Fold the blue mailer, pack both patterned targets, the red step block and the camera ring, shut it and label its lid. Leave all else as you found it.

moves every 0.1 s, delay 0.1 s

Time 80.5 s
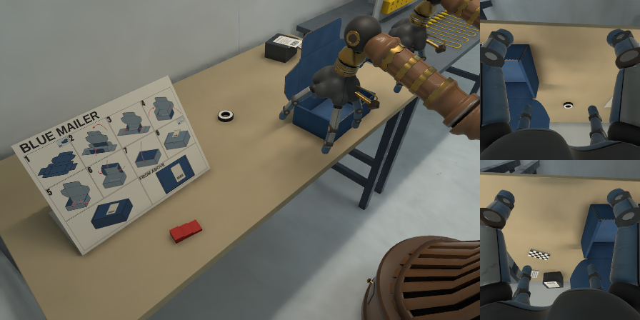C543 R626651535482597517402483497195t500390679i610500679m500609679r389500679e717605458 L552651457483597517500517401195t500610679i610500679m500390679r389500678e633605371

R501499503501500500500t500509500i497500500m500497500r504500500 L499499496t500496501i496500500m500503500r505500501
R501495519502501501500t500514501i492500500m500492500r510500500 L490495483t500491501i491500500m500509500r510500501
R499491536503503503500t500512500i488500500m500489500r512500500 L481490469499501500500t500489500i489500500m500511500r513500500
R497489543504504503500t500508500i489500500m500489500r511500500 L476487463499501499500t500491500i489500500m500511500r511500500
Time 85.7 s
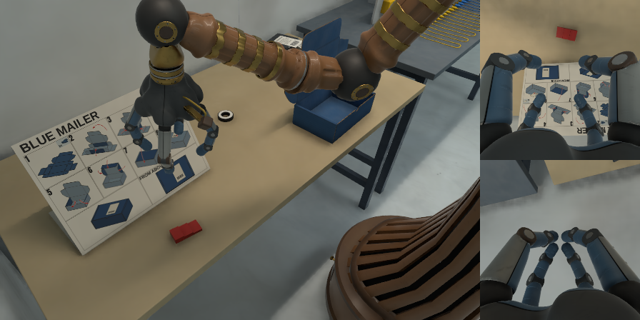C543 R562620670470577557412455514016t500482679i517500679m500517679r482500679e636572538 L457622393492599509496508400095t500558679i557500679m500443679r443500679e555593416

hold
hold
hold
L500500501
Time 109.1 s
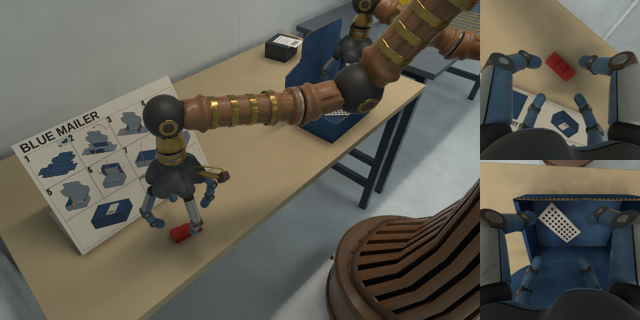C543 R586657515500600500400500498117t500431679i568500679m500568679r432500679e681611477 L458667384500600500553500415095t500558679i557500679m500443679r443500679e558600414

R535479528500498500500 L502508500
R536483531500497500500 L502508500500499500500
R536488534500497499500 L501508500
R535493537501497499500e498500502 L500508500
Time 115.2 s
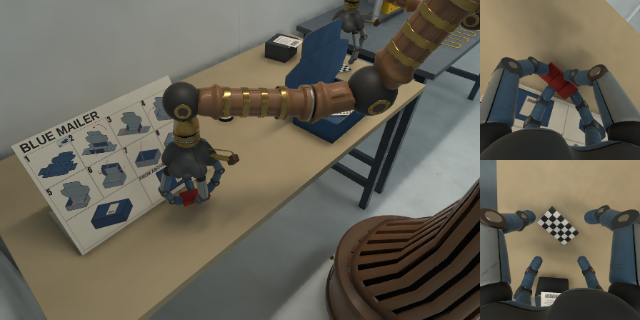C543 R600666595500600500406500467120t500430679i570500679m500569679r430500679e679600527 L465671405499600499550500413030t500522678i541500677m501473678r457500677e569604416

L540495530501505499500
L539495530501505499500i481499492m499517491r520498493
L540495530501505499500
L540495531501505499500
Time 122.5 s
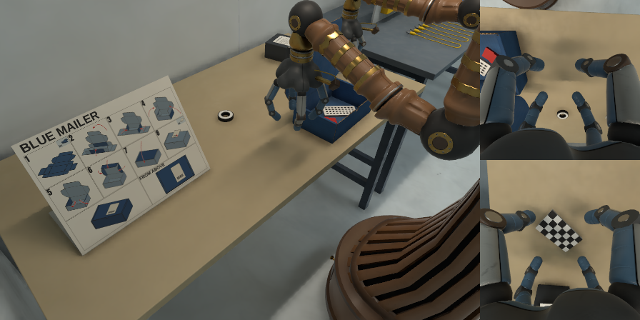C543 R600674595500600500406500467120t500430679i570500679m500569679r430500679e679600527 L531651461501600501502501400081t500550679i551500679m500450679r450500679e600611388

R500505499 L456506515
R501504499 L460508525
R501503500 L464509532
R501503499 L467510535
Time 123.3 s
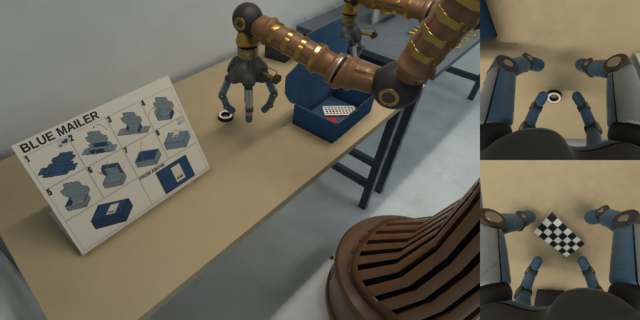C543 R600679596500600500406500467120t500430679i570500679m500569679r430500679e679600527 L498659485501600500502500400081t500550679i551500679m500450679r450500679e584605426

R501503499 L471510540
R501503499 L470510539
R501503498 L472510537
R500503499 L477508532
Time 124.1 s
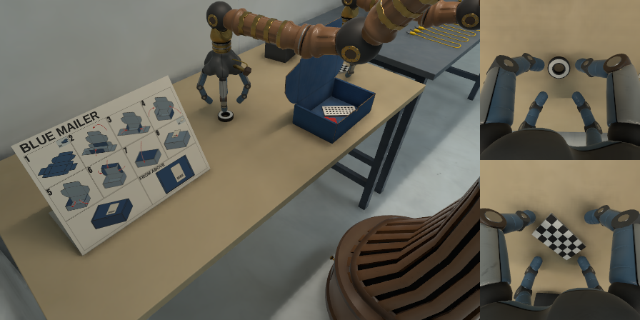C543 R600681596500600500406500467120t500430679i570500679m500569679r430500679e678600527 L479666509501600499502499400081t500550679i551500679m500450679r450500679e566590451

hold
R500500499
L500500500
R500500498 L500500500
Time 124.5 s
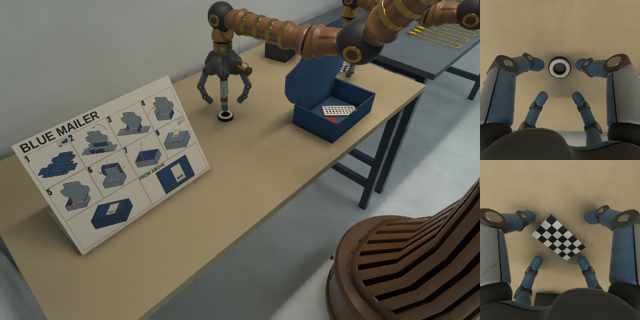C543 R600682595500600500406500467120t500430679i570500679m500569679r430500679e678600527 L480667509500600500502500400081t500550679i551500679m500450679r450500679e566590450

R500499498 L501499500
hold
hold
hold
Rt500506500i494500500m500494500r506500500
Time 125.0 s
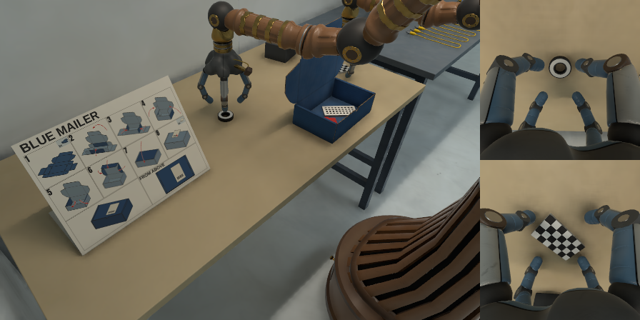C543 R600682595500600500406500467120t500430679i570500679m500569679r430500679e678600526 L480667510500600500502500400081t500550679i551500679m500450679r450500679e566590451

Rt500511500i489500500m500489500r511500500
Rt500512500i488500500m500488500r512500500
Rt500512500i488500500m500488500r512500500
Rt500512500i488500500m500487500r512500500
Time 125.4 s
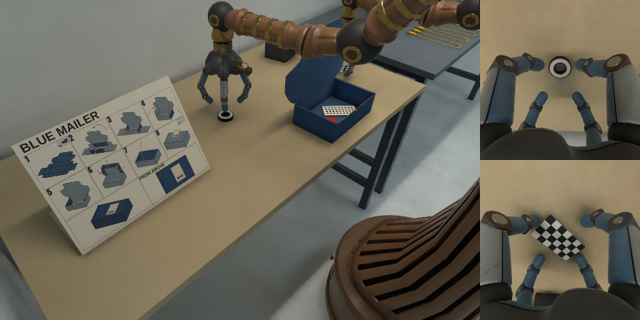C543 R600682595500600500406500467097t500442679i559500679m500559679r441500679e678600527 L480667510500600500502500400081t500550679i551500679m500450679r450500679e566590451

Rt500504500i488500500m500487500r512500500
Rt500499499i488500500m500500499r513500500
Ri488500500r513500500
Ri488500500r513500500
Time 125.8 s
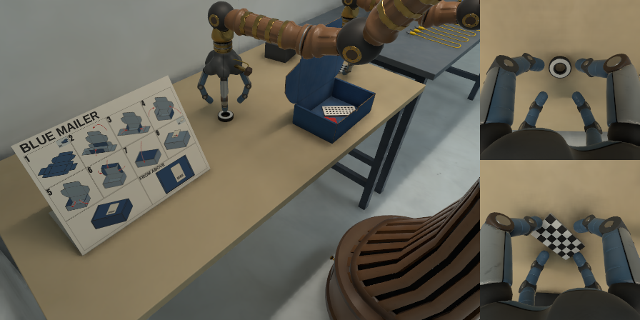C543 R600681595500600500406500467092t500444679i545500679m500555680r456500679e678600527 L480667509500600500502500400081t500550679i551500679m500450679r450500679e566590451

Ri488500500r513500500
Ri487500500r513500500
Ri494500499m500499500r502500499
Rt500505499i493500496m500491498r509500495
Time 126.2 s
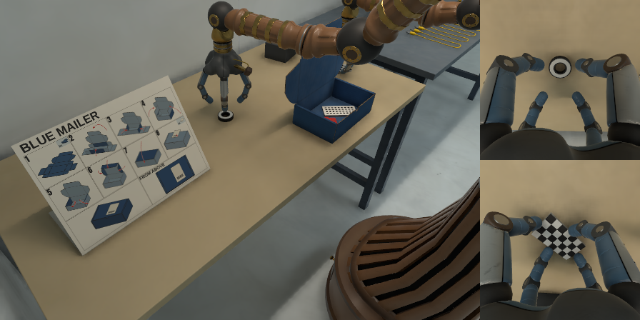C543 R600681595500600500406500467093t500444679i534500681m500556679r466500681e678600527 L480667510500600500502500400081t500550679i551500679m500450679r450500679e566590451

hold
Rm500493499r509500496
hold
Rt500504500i494500498m500494499r507500498
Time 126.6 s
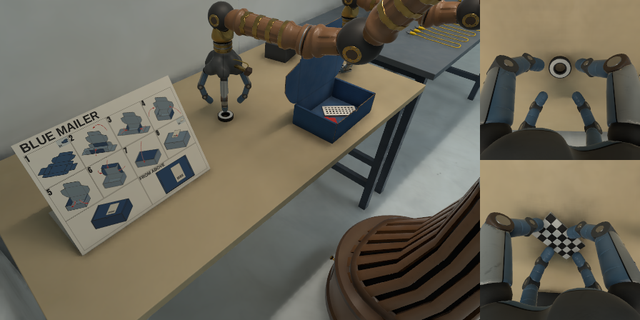C543 R599681595500600500406500467083t500448678i531500678m500550678r470500678e678600527 L480667509500600500502500400081t500550679i551500679m500450679r450500679e566590451

Rt500505499i493500497m500493499r508500497
Rt500505499i492500496m500492498r510500496
Rt500504499i490500496m500491498r511500496
Rt500504499i489500495m500491498r512500495
R501496498i488500495m500489497r513501494
R502487498t500505499i487500494m500488497r514501494
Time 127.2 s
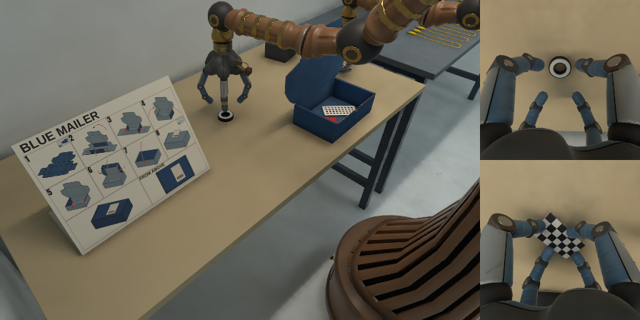C543 R600681595500600500406500467078t500451677i531499678m500549678r470499678e678600527 L480667509500600500502500400081t500550679i551500679m500450679r450500679e566590451

R505478495501500501500t500506498i486501493m500487496r515501493
R510475488502501502500t500507498i485501493m500486496r516501492
R516478479503502502500t500508497i483501492m500485495r518501491
R522483471504502503500
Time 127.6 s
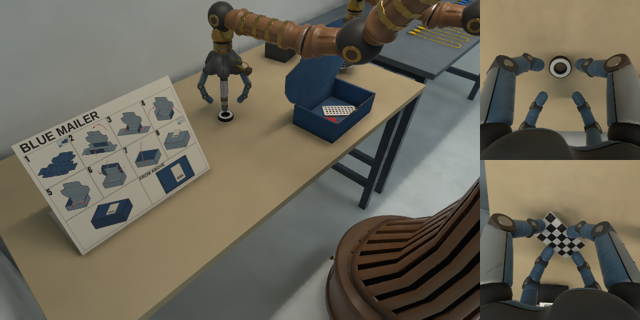C543 R603672592498600502405498468078t500451677i531499678m500548678r470499678e681603521 L480667510500600500502500400081t500550679i551500679m500450679r450500679e566590451

R524487467504503504500
R523487465504503504500
R521487464504503504500
R517485460504504503500
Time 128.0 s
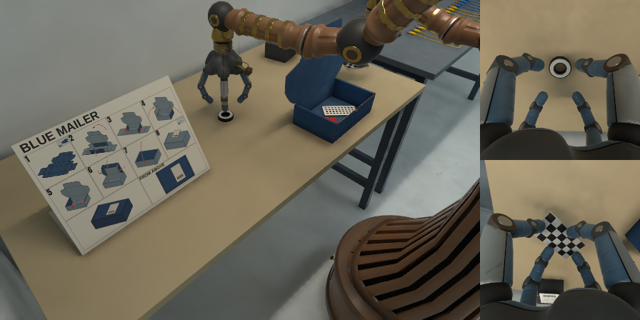C543 R612666578491599508404493472078t500451677i531499678m500548678r470499678e684610495 L480667509500600500502500400081t500550679i551500679m500450679r450500679e566590451

R512483456503505503500
R505482453503505503500e489495439
R498481452502505502500e491492447
R490482453501504501500e495492459
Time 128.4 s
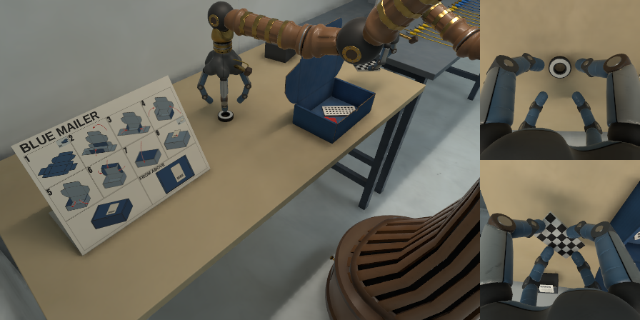C543 R616659559485598514403489478078t500451677i531499678m500548678r470499678e680610465 L480667509500600500502500400081t500550679i551500679m500450679r450500679e566590451

R484484454500504500500e497493470
R479486456498504499500e498494479
R476487457498504499500e498496487
R473490459497504498500e498498495
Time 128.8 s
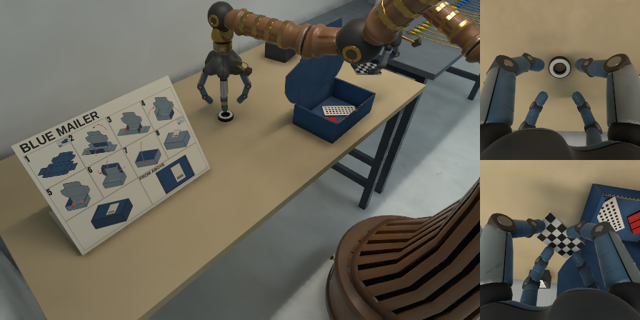C543 R608652540486598514402489485078t500451677i531499678m500548678r470499678e678606448 L480667509500600500502500400081t500550679i551500679m500450679r450500679e566590451

R470493460496504498500e495500503
R468498462495504497500e492502512
R466504464494504496500e489505521
R471510473493504495500e487505526
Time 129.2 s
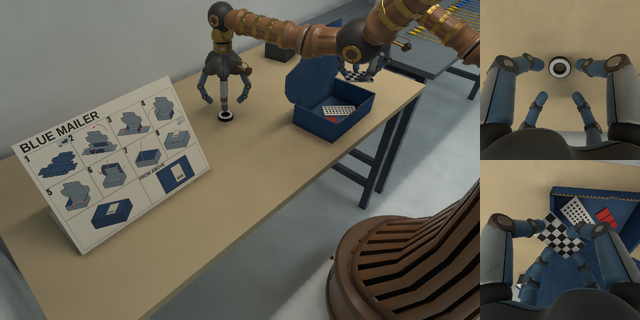C543 R594650522492599509401493492078t500451677i531499678m500548678r470499678e677606447 L480667509500600500502500400081t500550679i551500679m500450679r450500679e566590451

R479514483493503495500e490506531
R483516489494503496500e492506531
R490512493496502498500e494504521
hold
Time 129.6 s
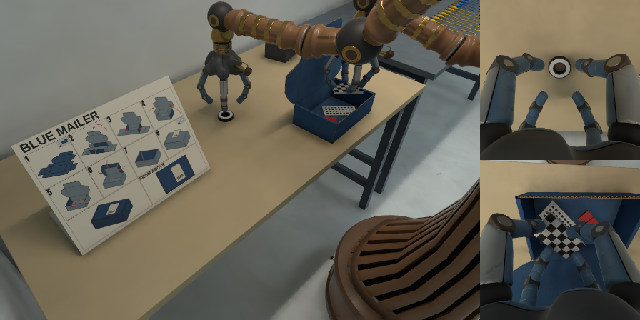C543 R585657514501600501400501498078t500451677i531499678m500548678r470499678e672608459 L479667509500600500502500400081t500550679i551500679m500450679r450500679e566590451

hold
hold
hold
hold
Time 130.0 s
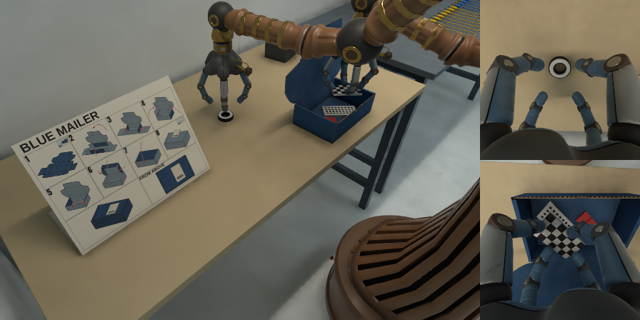C543 R584657514500600500400500498078t500451677i531499678m500548678r470499678e672608461 L480667509500600500502500400081t500550679i551500679m500450679r450500679e566590451

hold
R503499501
hold
hold
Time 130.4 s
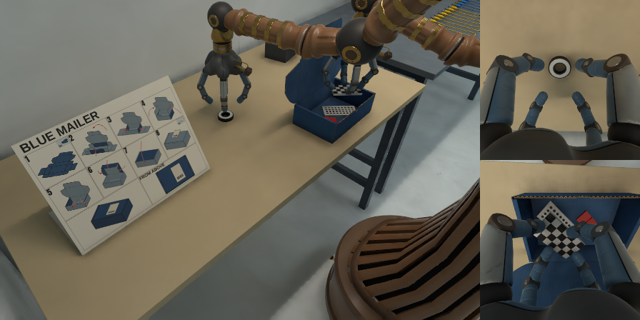C543 R585657514500600500400500498078t500451677i531499678m500548678r470499678e672608461 L479667509500600500502500400081t500550679i551500679m500450679r450500679e566590451

hold
R500519501
R498537503
R498539503
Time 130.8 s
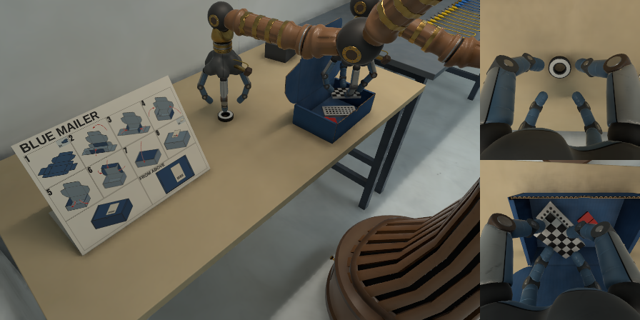C543 R584663515500600500400500498078t500451677i531499678m500548678r470499678e672608461 L480667509500600500502500400081t500550679i551500679m500450679r450500679e566590451

R500532502
R501525500e499499501
R501518499e498499500
R501509499 L501499499
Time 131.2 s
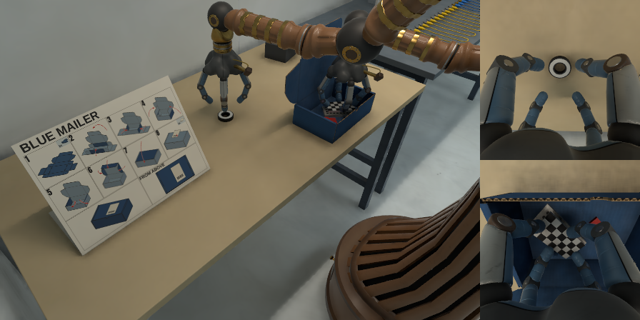C543 R583676516500600500400500498078t500451677i531499678m500548678r470499678e673609462 L480667509500600500502500400081t500550679i551500679m500450679r450500679e566590451

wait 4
R502499500
Rt500507498i487501493m500487496r514501493
Rt500501500i502501498m500495499r498501498
R501498499t500494501i520501501m500505501r480501501
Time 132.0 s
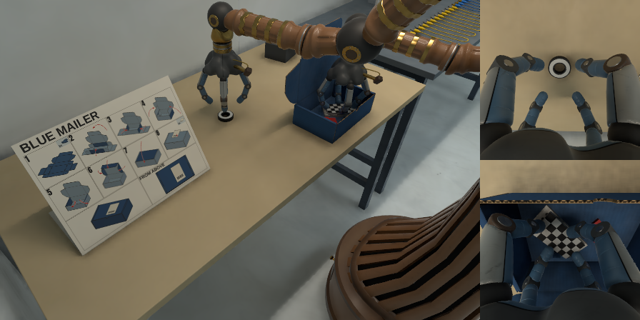C543 R583678516500600500400500498078t500451677i531499678m500548678r470499678e673608461 L479667509500600500502500400081t500550679i551500679m500450679r450500679e566590451

R501497500t500492501i526501501m500508501r474501501
R502495500t500493501i522500502m500509501r477500502
R502492499
R502483498
